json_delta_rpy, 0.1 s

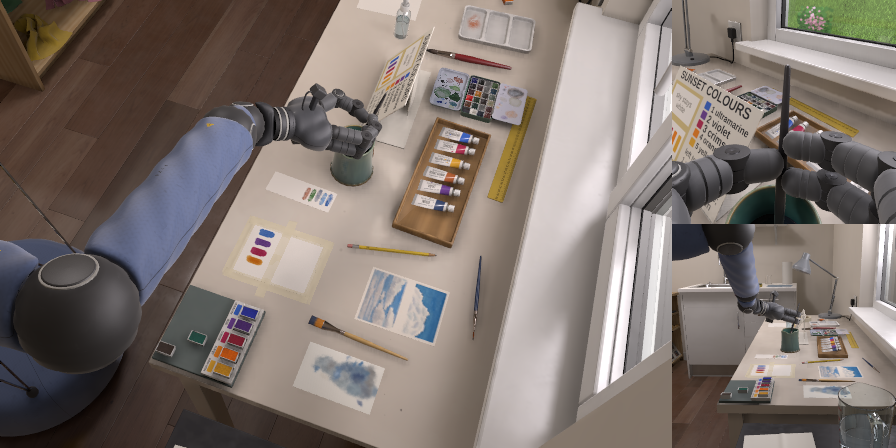R 922 177 898, 85 40 -34, 42 -91 -1, 0, tips 0 -12 158, 15 8 161, -15 9 161. Base. Camera 863 -619 1823, 0 52 -85, 100 6 4

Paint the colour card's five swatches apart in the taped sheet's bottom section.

{"arm": {"position": {"x": 1.0, "y": 8.3, "z": 0.2}}}
